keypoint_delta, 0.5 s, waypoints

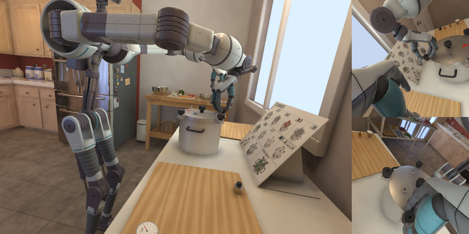R 261 143 868, 16 99 4, -95 16 -28, 27, tips 20 33 153, 34 80 155, 9 79 155. L 275 63 1115, -1 100 0, -45 0 89, 37, tips 21 -19 154, 21 -97 155, 9 -55 93. Base. Camera 1213, 2 24 97, 100 -8 0

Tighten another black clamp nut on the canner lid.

R502500516477503441517498494t503520495i499489497m499492496 L499500500504499496499499503t500500500i500500500m500500500 B500500500
